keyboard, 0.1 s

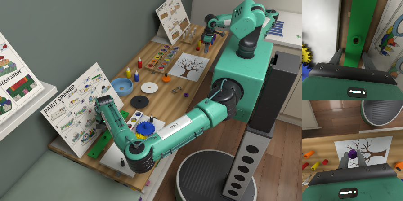R 371 925 1494, 0 100 0, -36 0 -93, 27. L -222 1028 859, 0 100 0, -91 0 42, 65. Base. Camera 1050, 0 68 73, 100 0 0

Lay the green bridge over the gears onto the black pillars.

R> x27 L> x40
